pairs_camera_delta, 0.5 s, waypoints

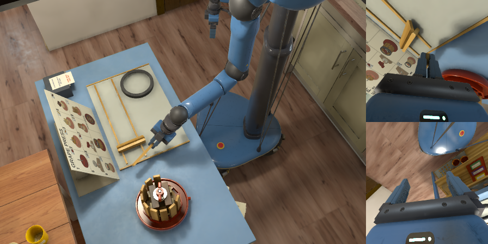R 157 -491 1966, 2 51 86, -7 86 -51, 94. L -134 98 1667, -52 56 65, 74 68 1, 10. Base. Camera 2355, -2 -51 -86

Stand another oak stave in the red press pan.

R: position x=+0 y=+0 z=+0 | L: position x=+47 y=-22 z=-102 rotation rx=+37.1 ry=-27.8 rz=-21.7 grip=-10 | base forward=+0 left=+0 turn_left=+0.0
